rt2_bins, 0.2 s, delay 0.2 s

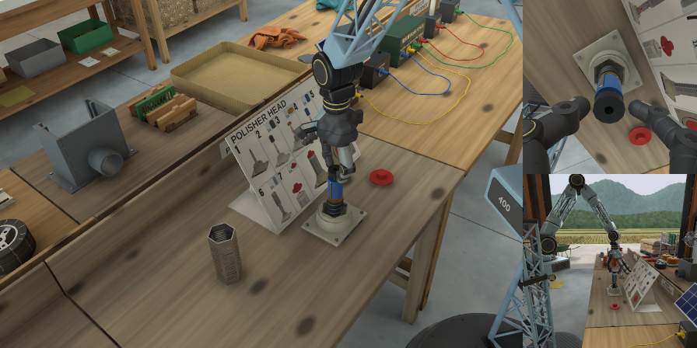R 423 -343 191, 0 0 -100, 13 -99 0, 45, tips 0 -36 175, 30 122 159, 0 33 178, -30 122 160. Base. Camera 698 495 927, -8 -76 -64, -98 18 -9

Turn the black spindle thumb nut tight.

0 129 129 128 129 129 206 179 128 128 128 128 129 127 128 128 128 128 128 128 128 128 128
